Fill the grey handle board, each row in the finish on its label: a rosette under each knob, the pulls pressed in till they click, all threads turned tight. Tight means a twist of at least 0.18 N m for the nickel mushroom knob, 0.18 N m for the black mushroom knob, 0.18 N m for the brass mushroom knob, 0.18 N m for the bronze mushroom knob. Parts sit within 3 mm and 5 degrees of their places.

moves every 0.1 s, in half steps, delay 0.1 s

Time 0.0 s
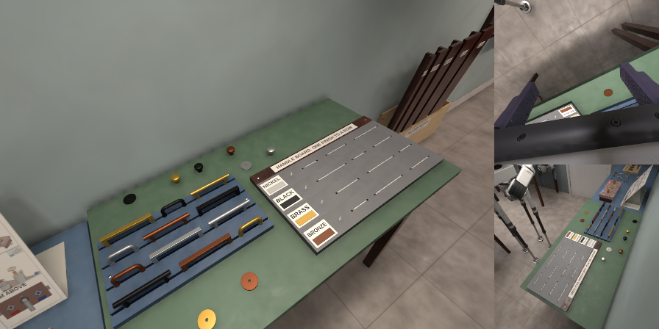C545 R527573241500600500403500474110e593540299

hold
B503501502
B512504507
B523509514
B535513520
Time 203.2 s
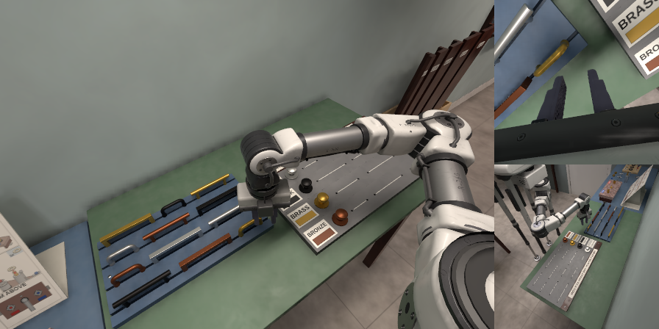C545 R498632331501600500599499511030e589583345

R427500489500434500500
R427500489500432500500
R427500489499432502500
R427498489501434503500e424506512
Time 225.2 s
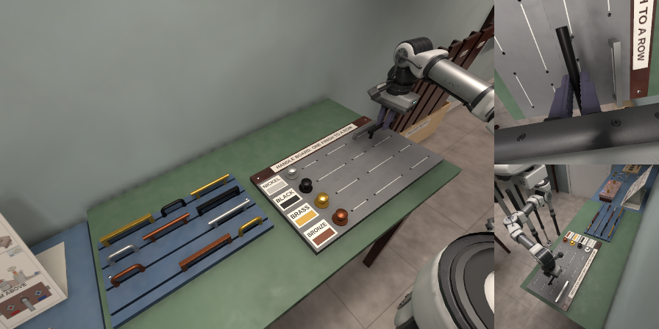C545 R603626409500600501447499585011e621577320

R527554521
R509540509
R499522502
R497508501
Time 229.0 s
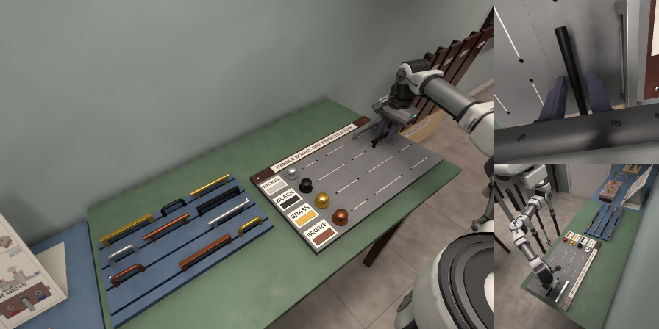C545 R612642415501600502448499585027e618584324

R469452477
R441458458
R421474445
R412488440
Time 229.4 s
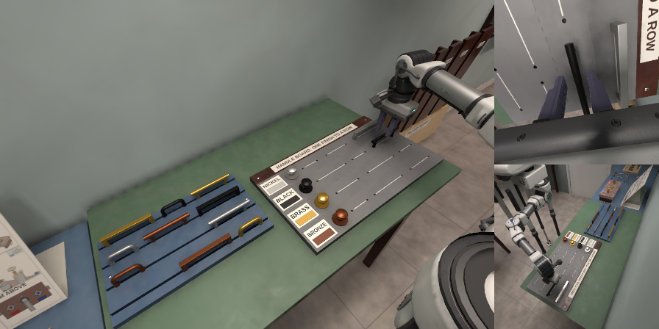C545 R605634410501600502448498585030e621580320

R408496438
R408500435497500501500
R408500435
R408500435e500504500
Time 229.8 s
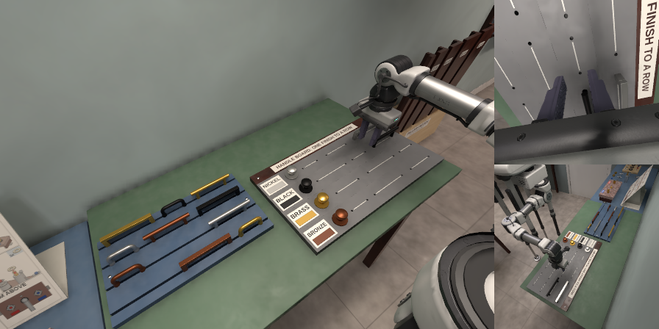C545 R585632398501600502448498585030e625579315

R407500437e499506502
R407502437e492508511
R408502435
R408502435498500499500
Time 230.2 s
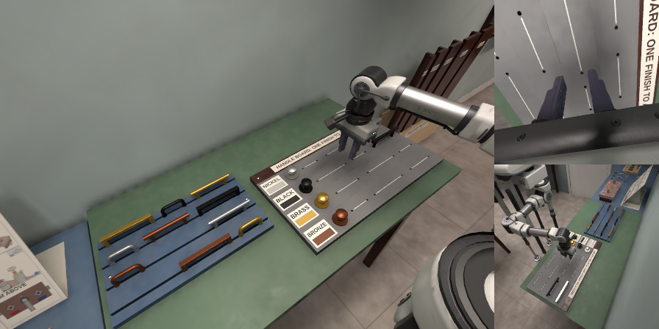C545 R565632384500600502448499585030e625580316

R407500437
R408500438
R408500438
R409500436499498502500
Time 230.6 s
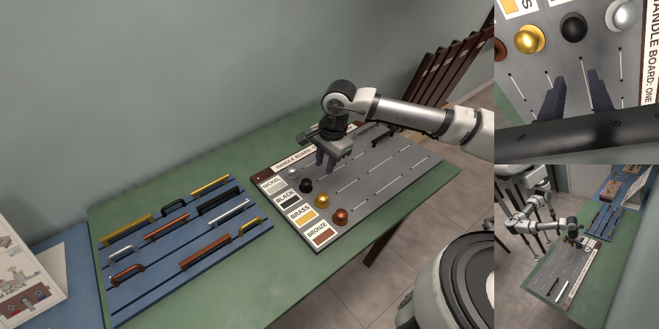C545 R544632371501600502448499585030e620579321

R409500436
R408500438e445504548
R408500438
R408500438
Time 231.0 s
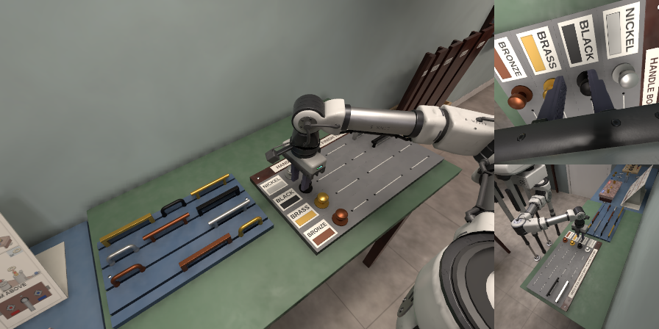C545 R524632357500600502447499585030e610578331

R408500438
R410502439498500499500
R414502441
R420504446
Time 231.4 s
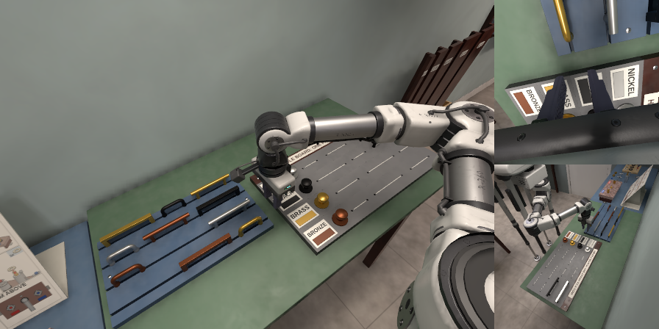C545 R504632344501600501447499585030e594577342

R444512461499500502500
R468516479
R489512492
hold
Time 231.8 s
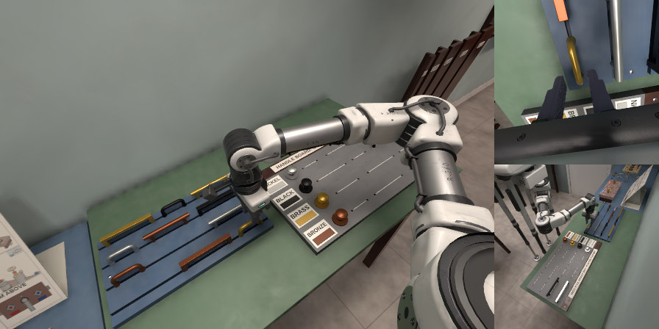C545 R491634336501600501448500585030e580576348

hold
hold
hold
R497510501
R496522500
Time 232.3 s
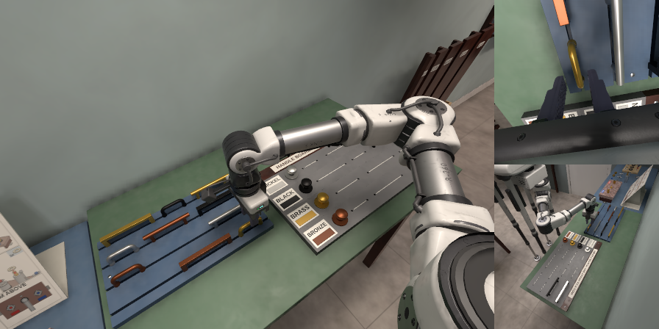C545 R491635335500600501447500585030e580577348

R496530498e496526503
R498532499e499526502
R500528500e502516501
R500518500e500506500
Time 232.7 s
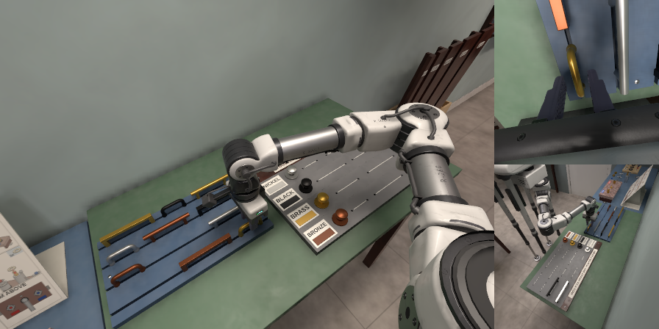C545 R490641335500600501447500585030e579581348

R500508500
hold
R500498500500500500470
hold
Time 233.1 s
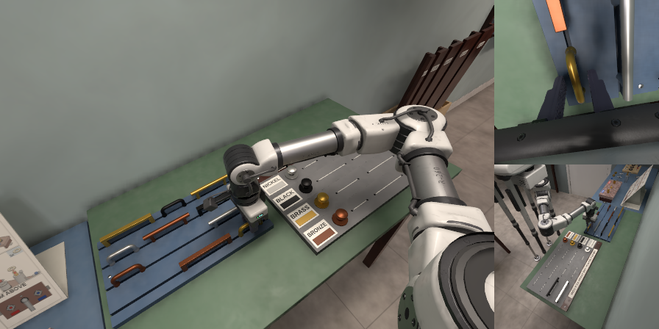C545 R490643335500600501447500585030e579582348

R500500500
hold
hold
hold
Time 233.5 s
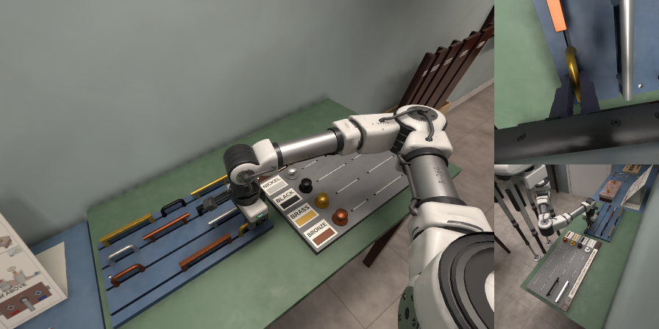C545 R490643335500600501447500585010e579582348

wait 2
R500486500
R502470501
R511446506
R523430512
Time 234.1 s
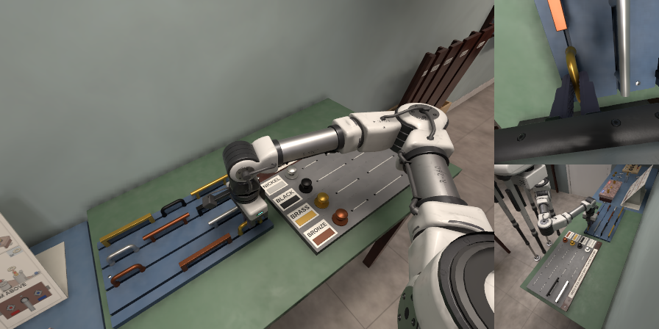C545 R490640335500600501447500585010e580580348

R549432523
R572444536
R587466546
R595484550
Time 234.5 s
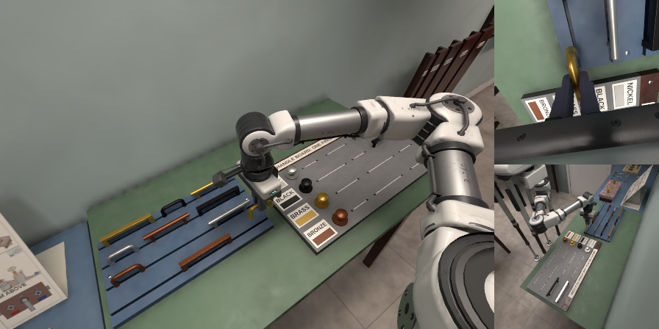C545 R500626340500600501448500585010e590574343

R597496551
R597500551
R597500551
R597500551e564514443
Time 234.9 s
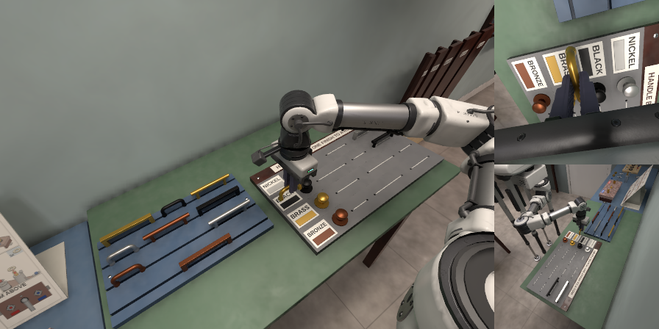C545 R521624351500600500448500585010e609575332

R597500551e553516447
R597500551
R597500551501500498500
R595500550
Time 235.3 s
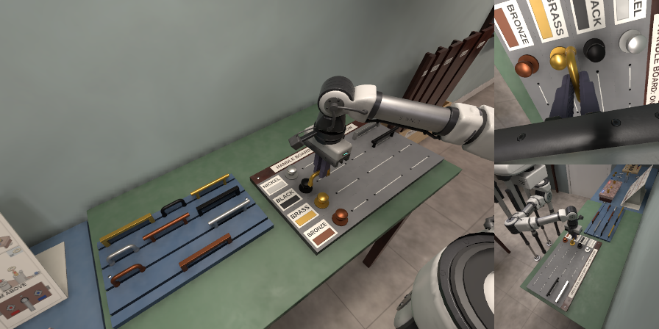C545 R543624362500600500447500585010e622578319

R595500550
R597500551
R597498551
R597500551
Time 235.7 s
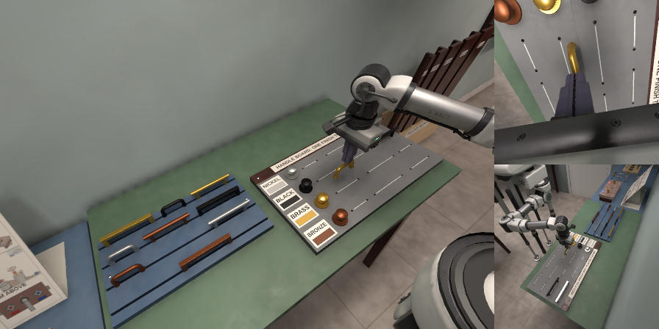C545 R564624373501600500447500585000e628579310

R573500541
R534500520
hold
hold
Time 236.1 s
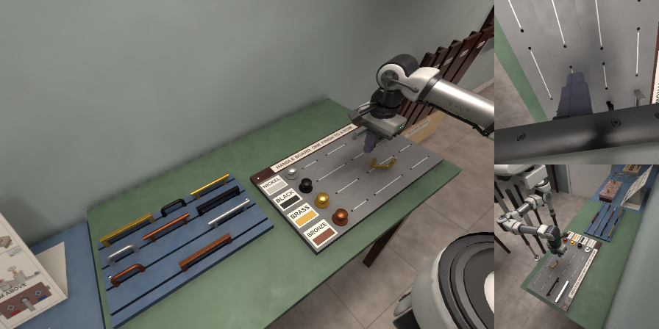C545 R580624380501600500447500585000e630579307

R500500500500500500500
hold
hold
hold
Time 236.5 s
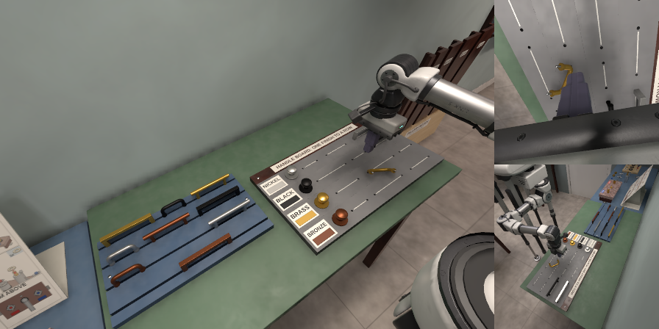C545 R580624380501600500447500585000e630579307

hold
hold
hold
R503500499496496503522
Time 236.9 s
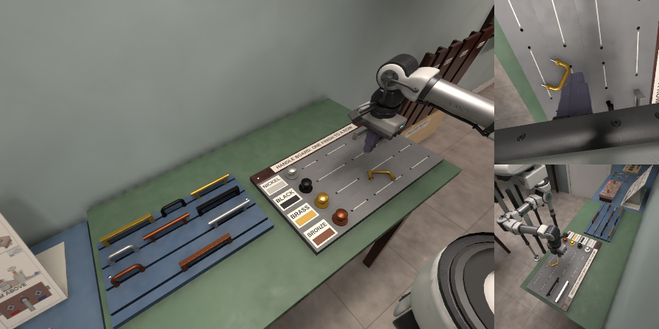C545 R580624380501600500447500585000e630579307

R505502498494492506500
R511504497490484511500e503494495
R516504495485478515500e503484495
R518502496485476515500e501492498
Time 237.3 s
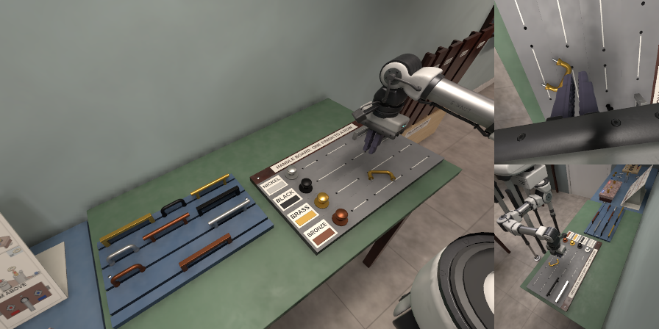C545 R581625380496600496442502581015e630579306

R516504495485476515500e496490503
R516506495483476516500e494484506
R518502496482476517500e493478510
R519500494483476516500e490476515
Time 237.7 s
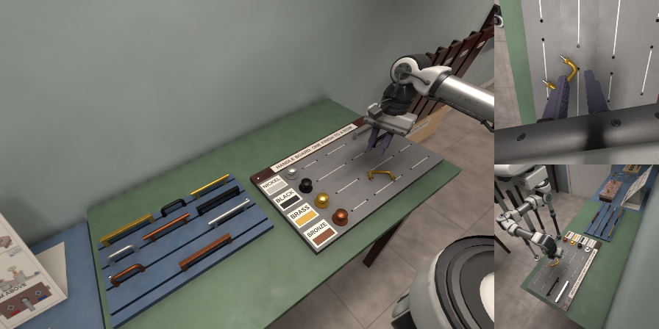C545 R585626379487597482428503569022e630576307

R520504492484476514500e489478512
R519504494482476513500e484482521
R521502495480476512500e480480525
R522502493479476509500e476476528
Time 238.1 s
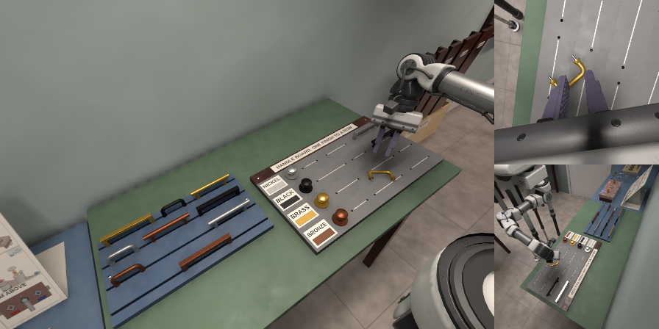C545 R589626377480592467416502555022e627572310

R519502494480478508500e474484532
R511500497489486503500e484488517
hold
hold
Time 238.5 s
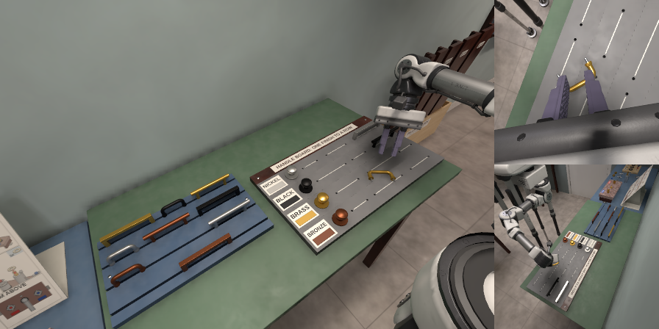C545 R593626376481586452409503542022e623568316

R500500500
hold
hold
R510502498489490503500e486500518
R521504495480478508500e472492532
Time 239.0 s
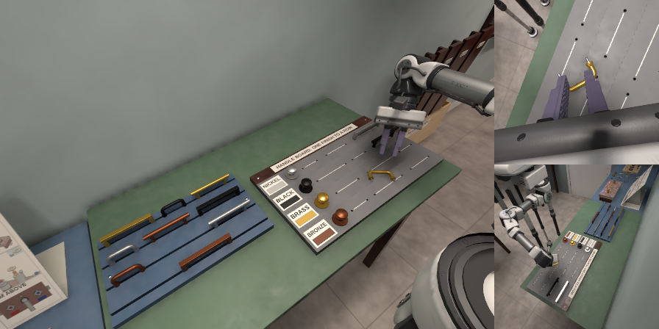C545 R593626376481585452409503541022e623568316

R525504495477476508500e466492539
R523502494478476507500e462486537
R522504493478476507500e454476539
R521508495481478506500e446466542
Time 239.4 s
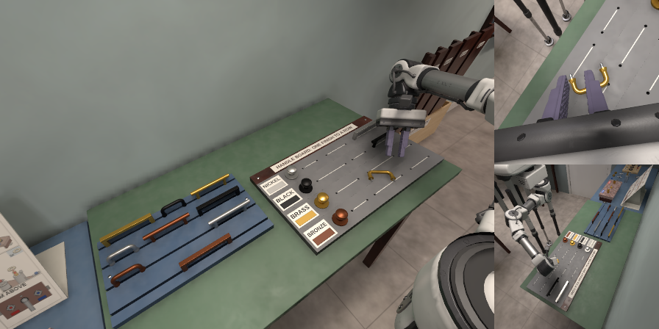C545 R598627375487575435403503523022e616566323

R517520498486484504500e462488530
R509530500494492503500e483514518
R503544499497496501500e495524509
R501546498
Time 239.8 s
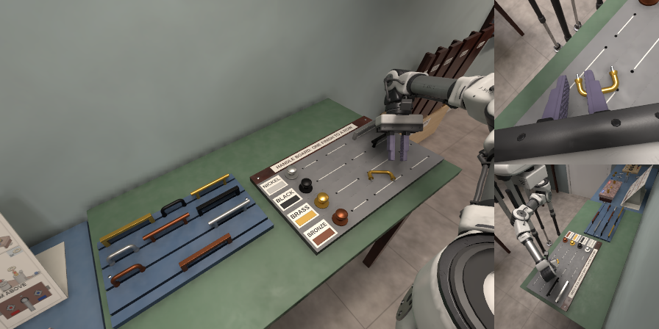C545 R601631374491569428401501513022e609564330

R500538500
R500524500
R500512500
hold
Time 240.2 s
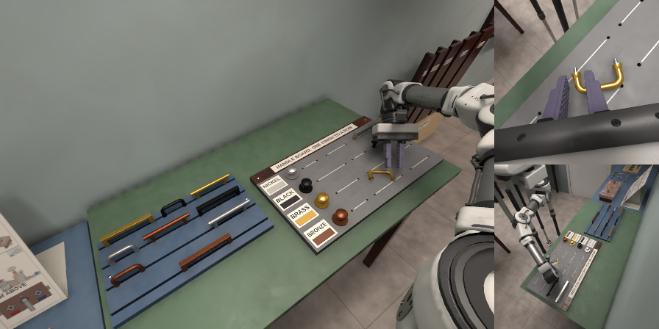C545 R601639374492568428401501512022e608568331

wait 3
R500506496
R502514492503498499500
R502520488
R500522487
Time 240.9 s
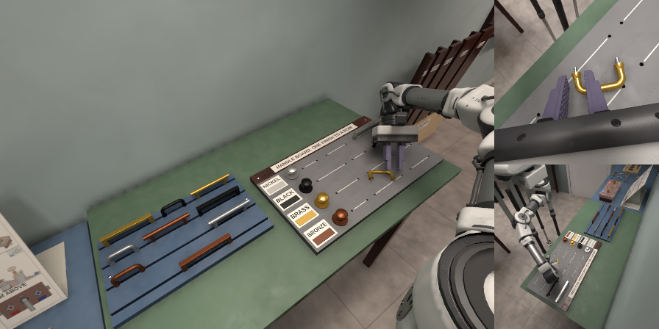C545 R602640373493569428401502512022e609568331

R500520487
R501514489
R499506493
R499502497
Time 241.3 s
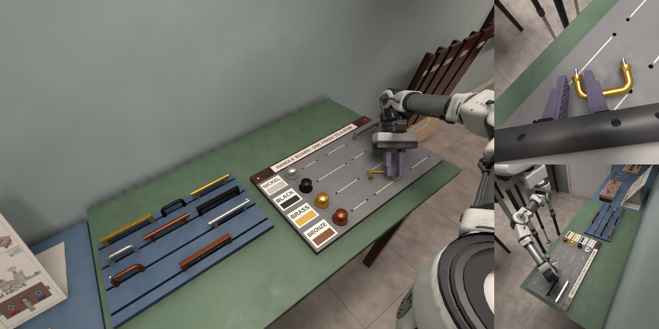C545 R602644370493569428401502512022e611569329

hold
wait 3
R500502500
R500504500
R500504500
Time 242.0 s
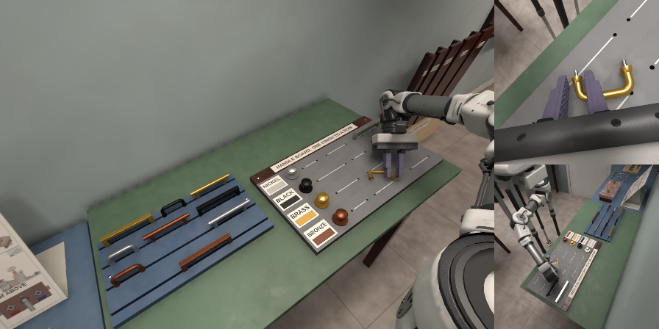C545 R602645370493569428401502512022e611569329

R500504500
R500504500
R500504500
R500500500
hold
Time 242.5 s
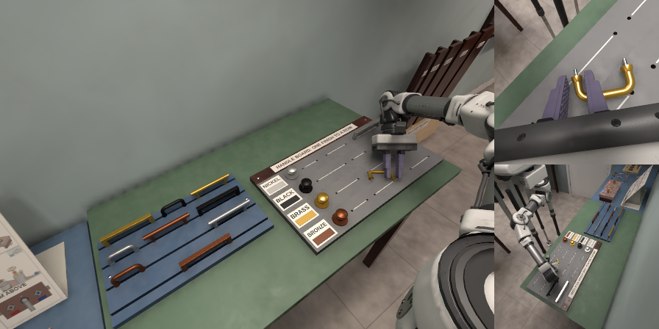C545 R602645370493569428401502512022e611570329

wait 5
R500498500500500500478
hold
R500500500
hold
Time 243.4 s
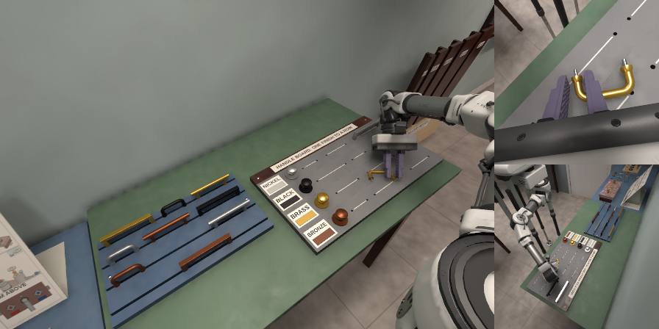C545 R602645370493569428401502512014e611570329

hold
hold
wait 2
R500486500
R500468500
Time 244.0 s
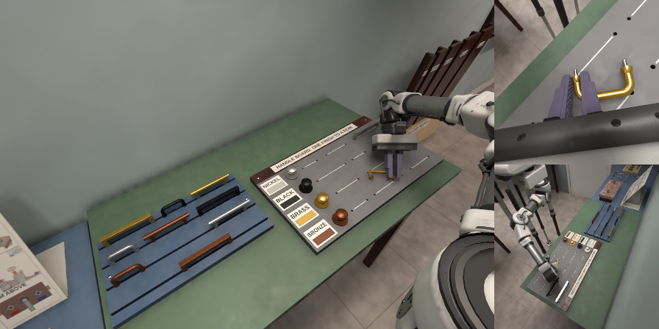C545 R602645370493569428401502512012e611570329

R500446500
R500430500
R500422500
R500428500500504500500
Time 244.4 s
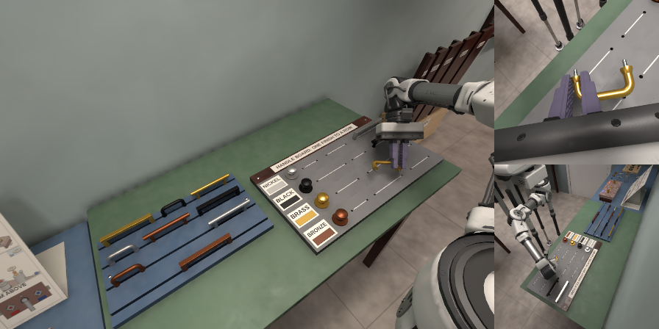C545 R602632370493570429401502512012e612564327

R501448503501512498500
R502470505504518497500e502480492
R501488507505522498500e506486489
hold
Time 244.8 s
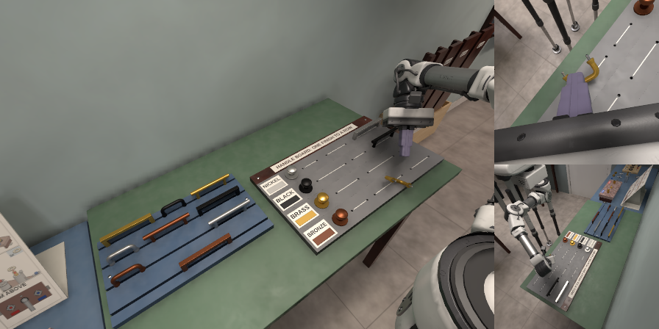C545 R602623371487571431402503521000e612557324

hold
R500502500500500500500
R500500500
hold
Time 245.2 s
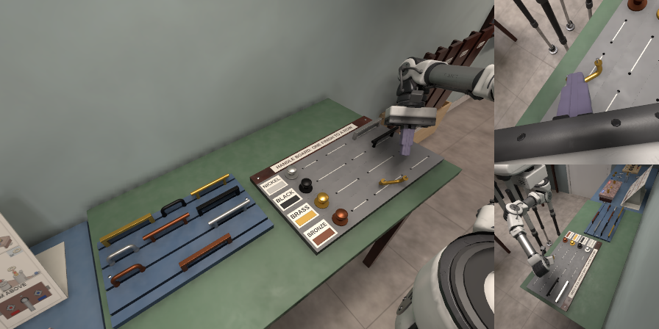C545 R602623371484572433403503525000e613556324

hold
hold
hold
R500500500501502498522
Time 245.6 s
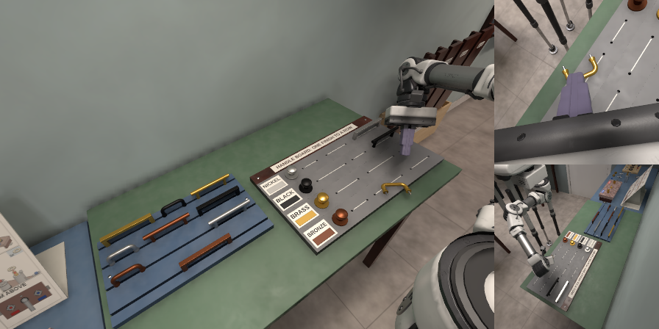C545 R602622371484572433403503525000e613556323

R502502496498510490500
R505504491497520480500
R506506489496532469500
R507508488496542460500
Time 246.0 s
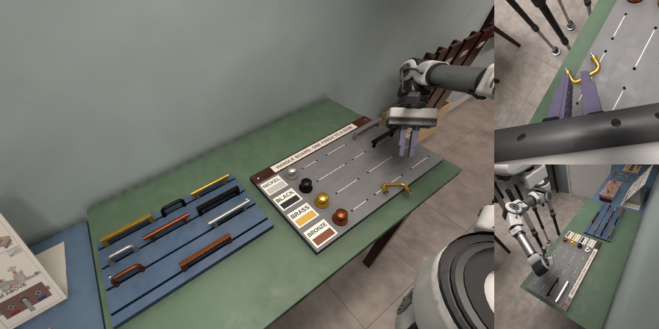C545 R602623370485573433407513535020e613555323

R508506489494546456500
R507508490494548456500e507490488
R506508492495548454500e507492486
R507508488495548454500e512496486
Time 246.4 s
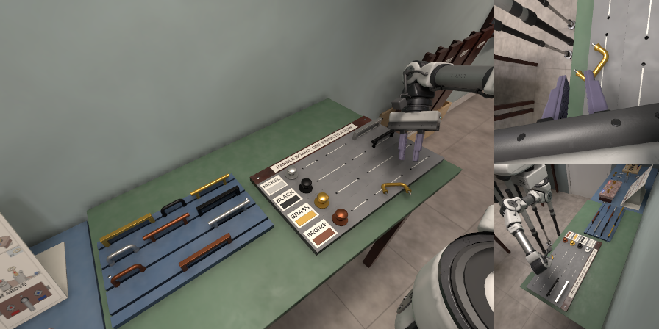C545 R604625368486575436434541563022e614551320

R506508489495546454500e509496487
R507510490495546454500e511502488
R506510492495546454500e507500490
R506510492495548454500e509504491
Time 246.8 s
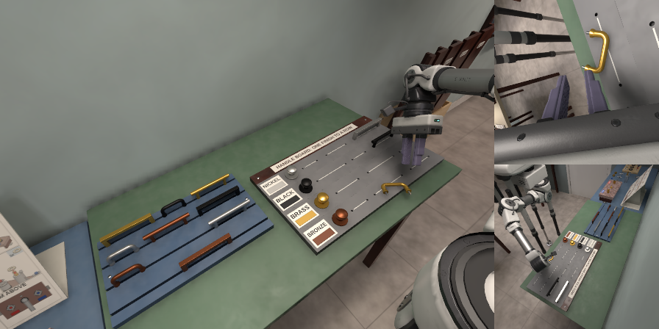C545 R605627365489577437477560577022e616551318

R506510492497548455500e503496495
R505512491497546455500e502496496
R504512493495546454500e503504499
R505514496495548454500e501504503
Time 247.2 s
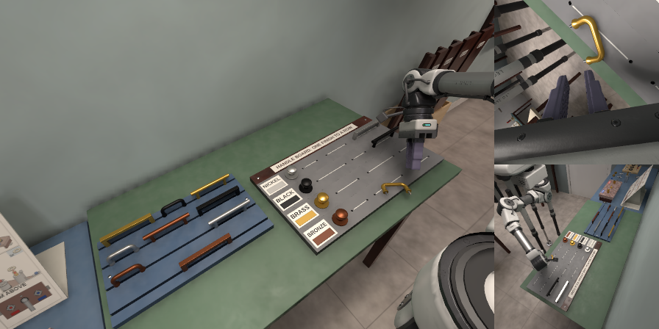C545 R607629364493578437526562574022e617550316

R505514496495548454500e503510504
R502514496495548454500e497504505
R502514496494548456500e493502510
R501512498494546456500e498510508
